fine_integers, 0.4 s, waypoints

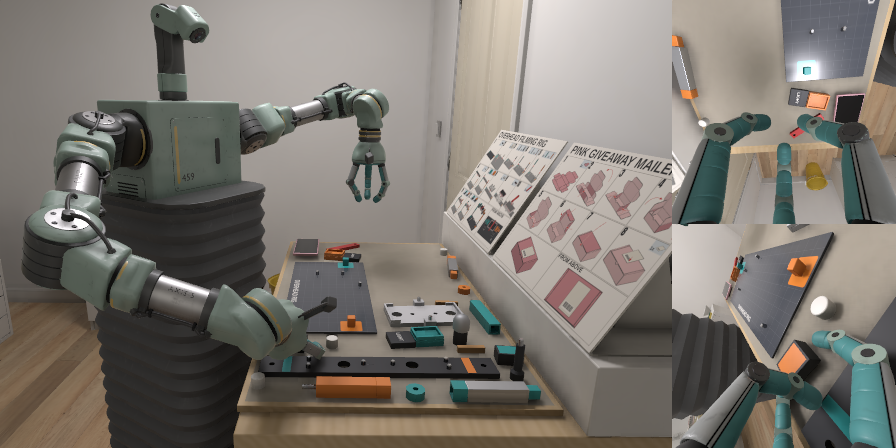R 468 -138 42, -32 81 -50, 19 -46 -87, 61, tips 0 29 102, 38 22 146, -38 20 146. L 356 357 202, -1 0 -100, -54 -84 0, 36, tips 0 26 146, 22 -13 146, -23 -13 146. Base. Camera 935 -778 455, -50 83 -25, 86 52 1
46788,-13765,4222,-20614,-4045,2210,6114,0,2871,10246,3809,2186,14578,-3804,2022,14631,35575,35719,20194,30124,-8807,-70,3568,0,2590,14627,2202,-1304,14628,-2266,-1280,14637,0,0,0

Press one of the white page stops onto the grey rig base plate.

47276,-15083,5751,-20589,-3988,2300,5960,0,2877,10240,3502,2132,14609,-3832,2049,14636,35587,35711,20189,30116,-8806,-70,3555,0,2617,14641,2182,-1292,14639,-2292,-1275,14629,0,-3,-4
